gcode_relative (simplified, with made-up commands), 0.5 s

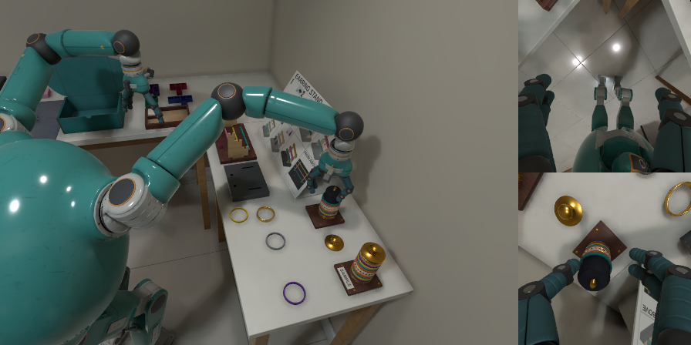R 454 -586 132, 1 1 -100, 1 100 1, 62, tips 0 -41 146, 12 39 147, -12 39 147. L 439 80 190, 0 0 -100, 0 -100 0, 126, tips 0 75 145, 12 -74 147, -12 -74 147. Base. Camera -178 -639 758, 67 29 -69, 45 -89 6

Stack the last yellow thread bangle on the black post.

T1 G91 G1 X-59.7 Y82.1 Z-48.2 A0.1 B0.0 C-1.4 S62.6
